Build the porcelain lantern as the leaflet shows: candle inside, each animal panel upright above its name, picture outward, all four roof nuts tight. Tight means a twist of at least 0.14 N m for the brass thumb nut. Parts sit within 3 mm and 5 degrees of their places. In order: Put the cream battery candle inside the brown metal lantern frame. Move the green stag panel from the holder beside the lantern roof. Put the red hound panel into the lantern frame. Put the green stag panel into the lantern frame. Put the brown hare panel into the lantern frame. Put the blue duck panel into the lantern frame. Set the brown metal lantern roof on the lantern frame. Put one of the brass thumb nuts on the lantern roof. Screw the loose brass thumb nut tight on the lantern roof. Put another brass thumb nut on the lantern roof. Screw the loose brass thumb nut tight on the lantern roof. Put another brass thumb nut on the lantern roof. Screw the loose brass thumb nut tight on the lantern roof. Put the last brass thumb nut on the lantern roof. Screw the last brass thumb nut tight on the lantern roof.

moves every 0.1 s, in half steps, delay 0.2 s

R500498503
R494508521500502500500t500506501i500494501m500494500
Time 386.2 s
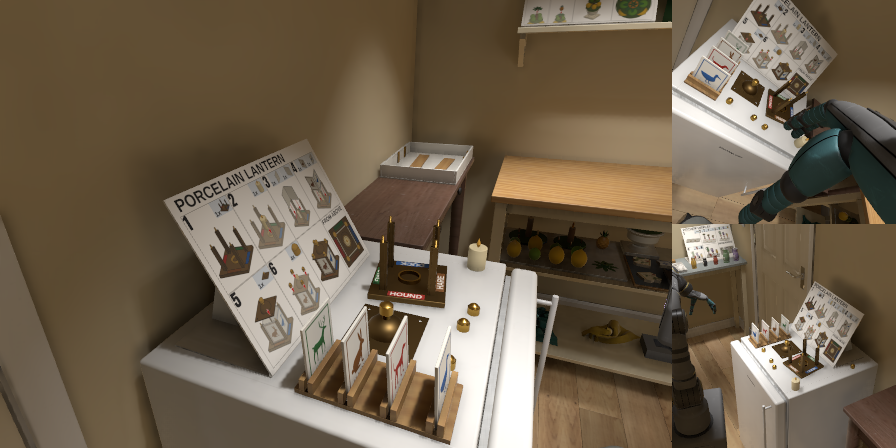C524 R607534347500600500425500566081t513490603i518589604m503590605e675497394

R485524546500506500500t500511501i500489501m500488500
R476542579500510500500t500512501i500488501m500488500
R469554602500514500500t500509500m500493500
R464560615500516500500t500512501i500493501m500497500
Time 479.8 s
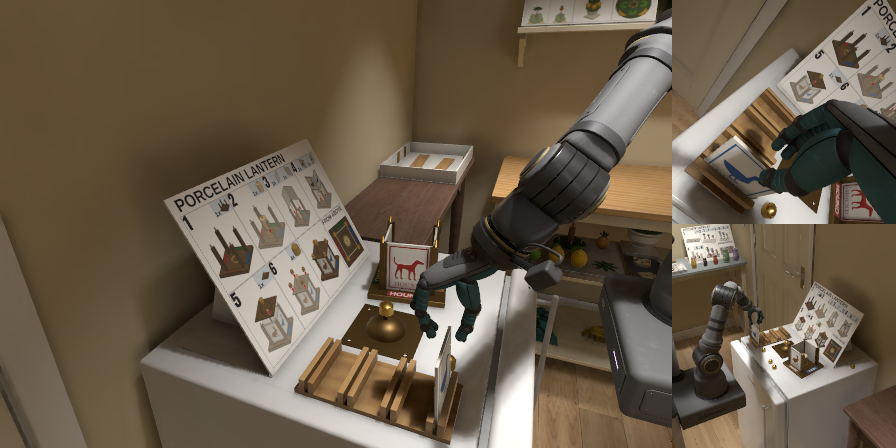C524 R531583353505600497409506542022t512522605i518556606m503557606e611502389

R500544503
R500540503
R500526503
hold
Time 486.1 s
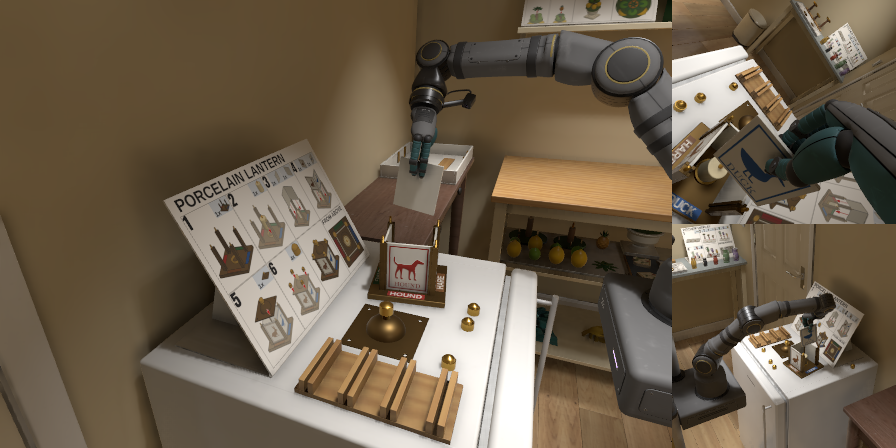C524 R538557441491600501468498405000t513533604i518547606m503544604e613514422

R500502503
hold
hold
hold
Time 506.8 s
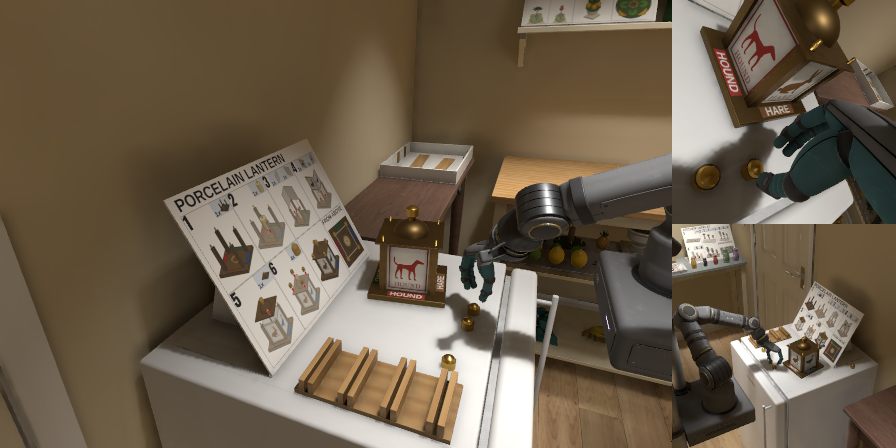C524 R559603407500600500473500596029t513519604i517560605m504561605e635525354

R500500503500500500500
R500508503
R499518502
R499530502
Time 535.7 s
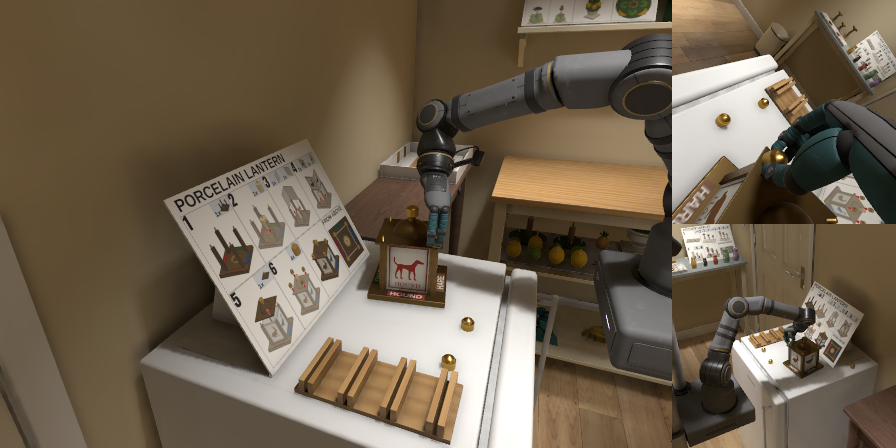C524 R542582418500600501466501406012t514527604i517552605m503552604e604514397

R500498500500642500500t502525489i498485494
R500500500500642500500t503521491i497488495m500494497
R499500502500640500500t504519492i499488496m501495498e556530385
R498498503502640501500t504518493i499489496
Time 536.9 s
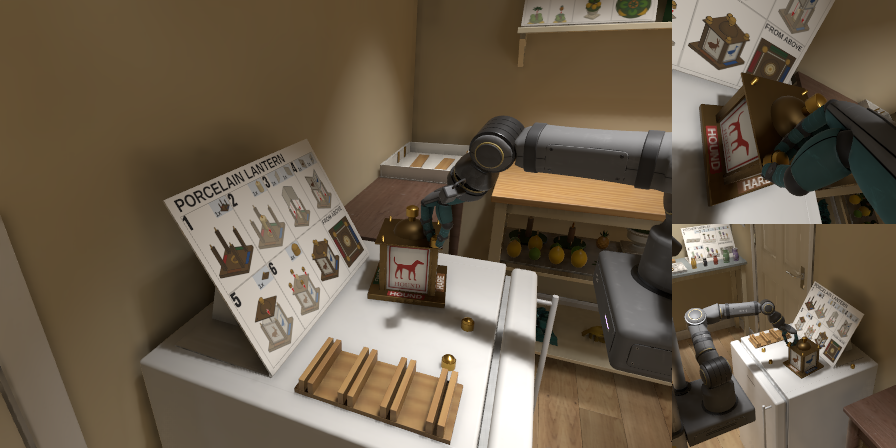C524 R542582417500600499475501597013t515528604i513553604m503552604e619537354

R503498502500638500500e406506579
R503498502500620500500t499528486e419500582
R503498502500594500500e438492573
R503496502500556500500t497527486i503479491m500492496
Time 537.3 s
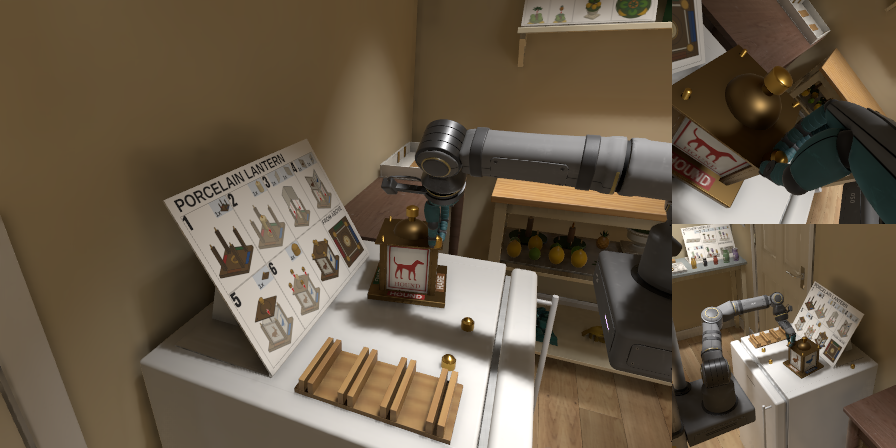C524 R542582418500600500545500590012t517528604i514553605m504552604e607538361

Rt497527487i503480491
R503498500497508500500t496526488i503481492m500493497
Ri501482493
Rt498525488i498486494m501493497
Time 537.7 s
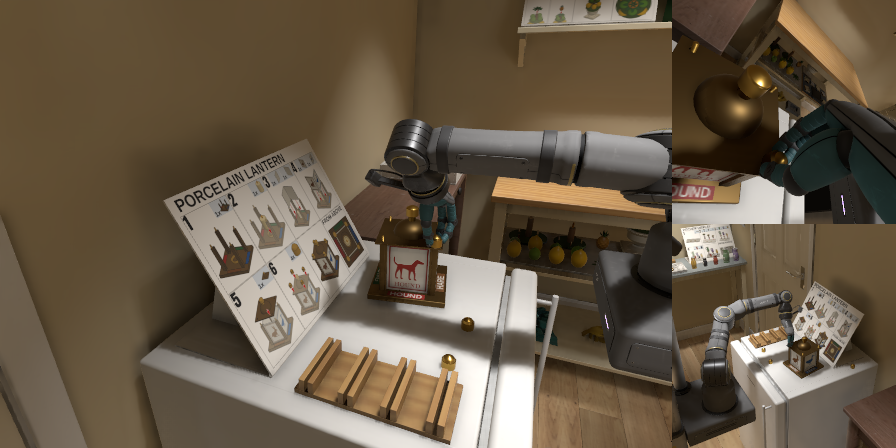C524 R542582418500600501571499570012t515527604i519551604m503551604e599538371

Rt499519493i501488496m501495498
R506496499499494502500t500507498i500496499m500498499
R504496501499488502500t501500500i499500500m499500500
R503494500499476502500t500499500i499501500m500501500
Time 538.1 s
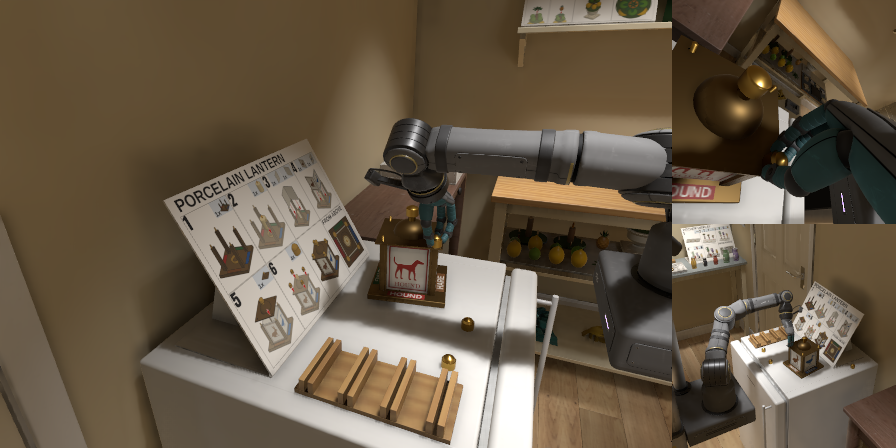C524 R542582418500600500572500569013t513526604i517552604m503552604e599538371

R501494498497460500500t500500499i500502500m500502500
R501492498497428500500t499499500i500502500m500503500
R500492500497396500500t499495500i500505500m500505500
R500492500500374500500t498495500i500506500m500504501e603432452
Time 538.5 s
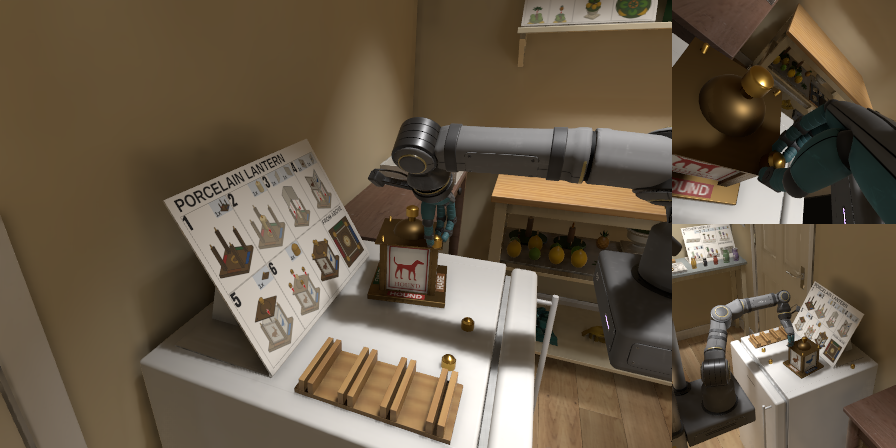C524 R542581418500600500556500583019t514523604i517554605m503554604e603535367

R500494500500364500500t499497500i501505500m500503501
R500498500500362500500i501501500m500502501
R502500501500362500500
R502500501502364501500
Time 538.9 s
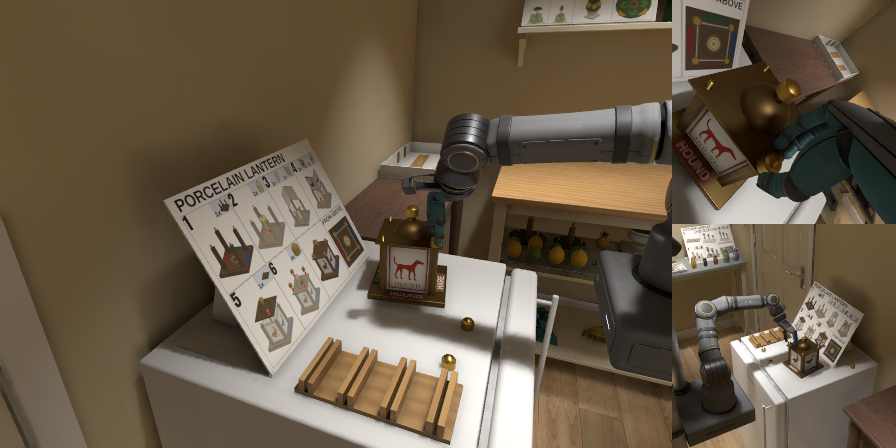C524 R542580418501600499486501599028t513519604i517560605m503558605e620523362

R502500501500364503500
R502502501499370502500
R502506501497376500500i500501500
R500504500498388499500
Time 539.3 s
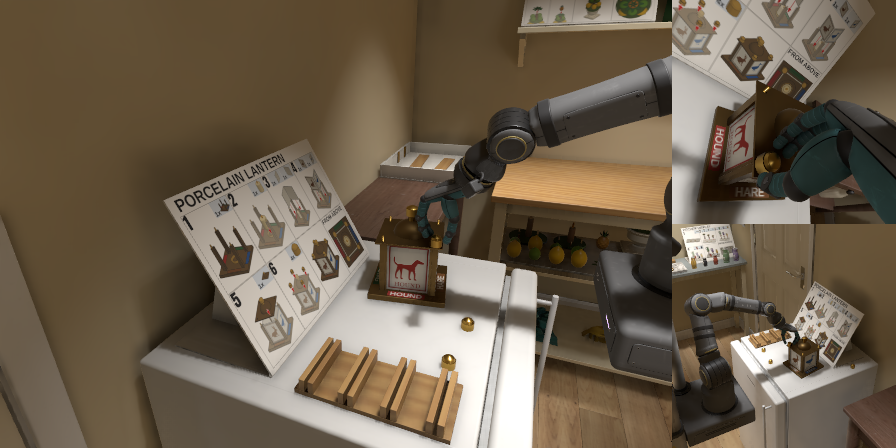C524 R542580418501600500420501560028t513519604i518559605m503559605e633503380

R499496502499400502500
R499492502500410503500
R502492501499408502500
R500496500497394500500e444516488
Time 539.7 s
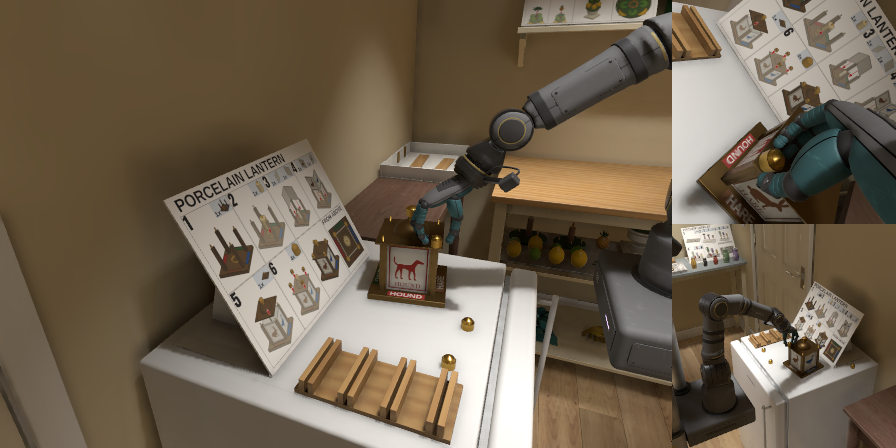C524 R542581418502600501400502509028t513519604i518560605m503559605e635497401

R497498500496380502500e412530471
R494498501496370502500e383548463
R496498502496366502500e373566470
R499502502497364500500e370580480
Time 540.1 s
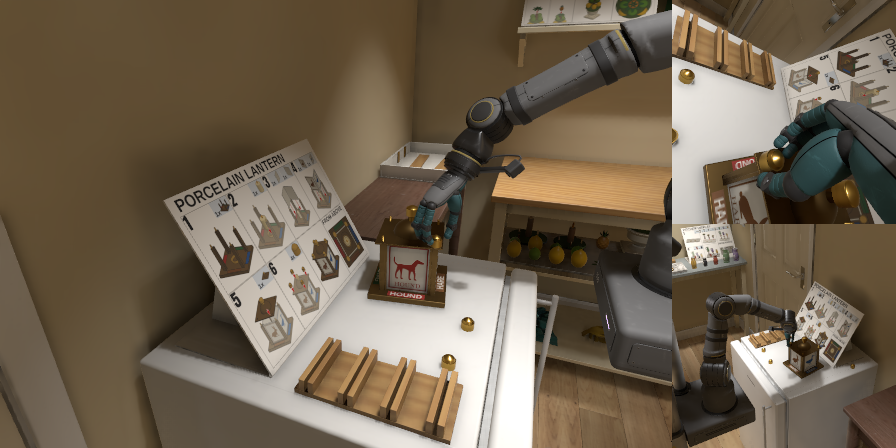C524 R542580418501600501418502442028t513519604i518560605m503559605e624501400

R502504501498364499500
R502506501498364499500
R502506501498376499500
R500508503498404499500
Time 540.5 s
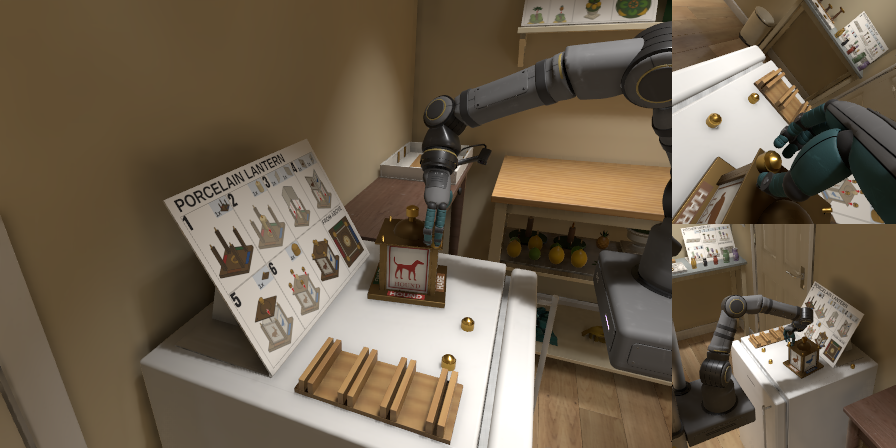C524 R542580418499600501484501401028t513519604i518560605m503559605e604513399

R502508501498438499500
R502504501498470499500
hold
hold
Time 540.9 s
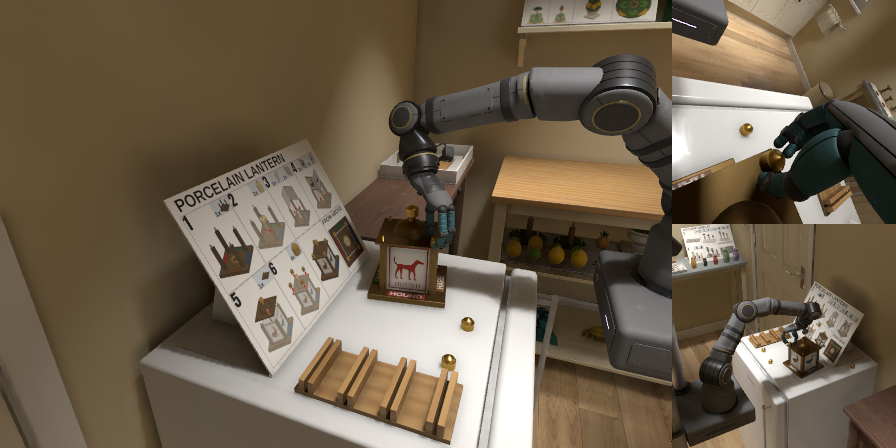C524 R542581418499600500527501404028t513519604i518560605m503559605e598520401

hold
Rt500505500i500497500m501495500
R500500503500504500500i500491500
R500500503500506500500i500494501m500495500
R502500501500512500500t500504500i500496500m500496500
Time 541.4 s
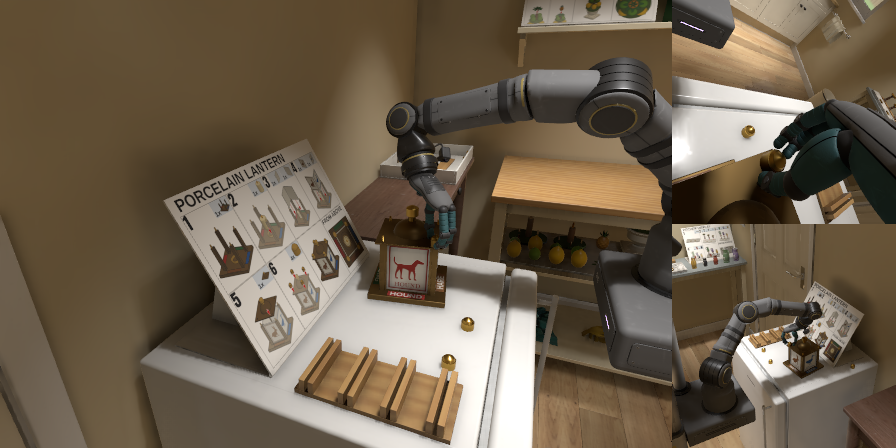C524 R542581418500600500529500404022t513522604i518557605m504556605e597521402

R502500501500522500500i500501500m500497500
R500500500500540500500t500499500i500499500m500499500
R500500500500572500500t501514496i499488497m500495498e529472472
R500498500500602500500t503527489i499480493m500491496
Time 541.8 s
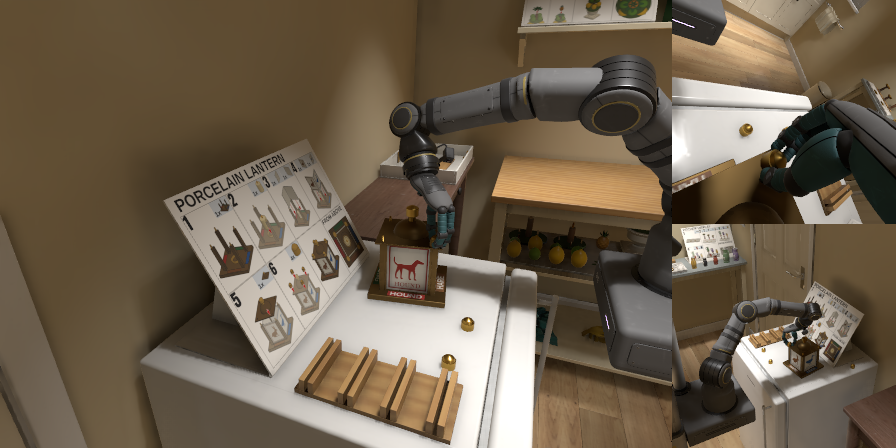C524 R542582418500600500518500402018t513524605i518555606m504553606e598519401

R502498501500624500500t503525490i499483493e562452447
R502498501500632500500t504527488i499482492
R502496501500634500500t505528487i499481491m501492496
R502496501500634500500t505528487i500480491e599446454
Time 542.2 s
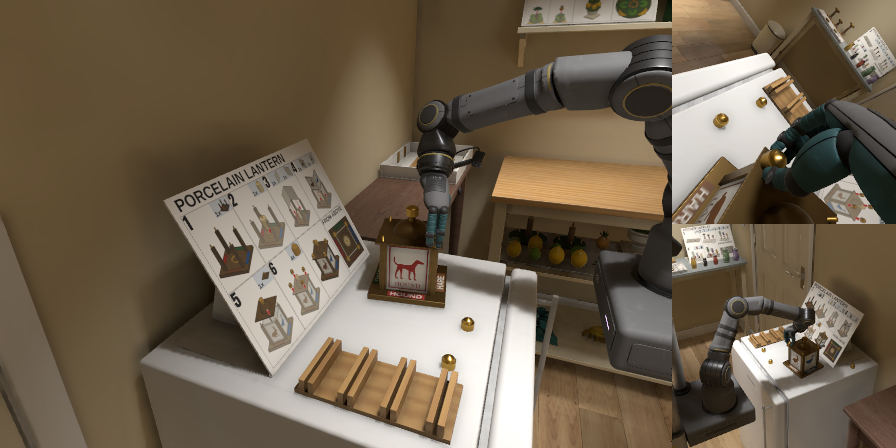C524 R542582417500600501455501411013t512526604i516552605m503550605e607512393

R499498502500634500500t505529487i502479491
R502498501500634500500t503526488i504480492m501493497
R502498501500634500500t502524490i501482493m500494497e559524391
R501498498502634501500t503520492i497486494m500494497
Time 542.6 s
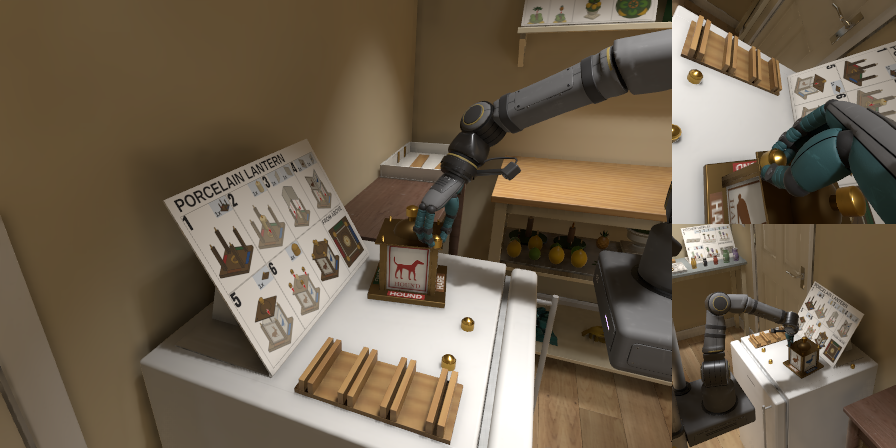C524 R542582418501600500405501469012t512526604i520552605m504551605e623505385

R500496497502634501500t505516494i497487495m500494498
R498496499502632501500t506515495i498488495m501495498e489652347
R498496499503632500500t506514495
R498498499503630500500t506515495e463638425
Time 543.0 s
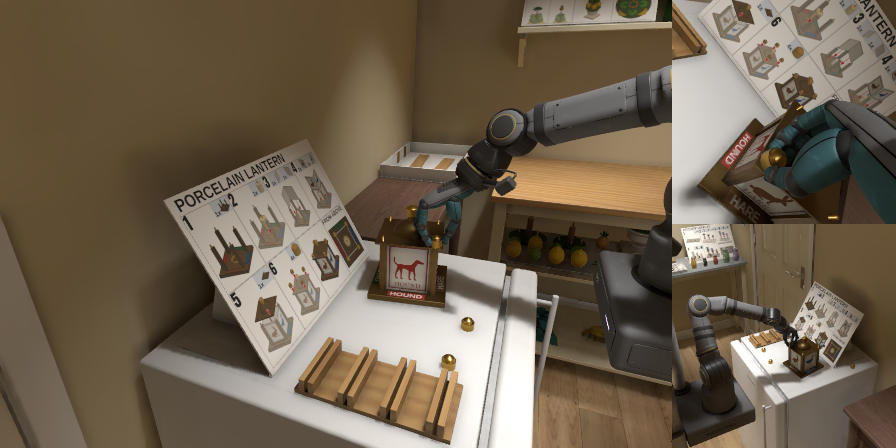C524 R542582418500600498410501545013t511527604i519553605m503552605e627519361

R497498500504616498500t506518493i498486495m500494497e464586471
R499498502503592500500t507523490i498483493m500492496e466540499
R500498503503558500500t506526488i498481492m500489495
R502498504t506525489
